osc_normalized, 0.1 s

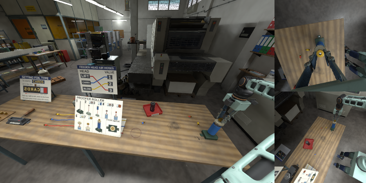R 494 -395 219, 0 0 -100, -99 -11 0, 29. Base. Camera 8 145 731, 82 9 -56, 11 -99 0

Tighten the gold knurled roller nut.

[0.000, 0.000, 0.000, 0.000, 0.000, 0.000, 1.00, 0.000, 0.000, 0.000]
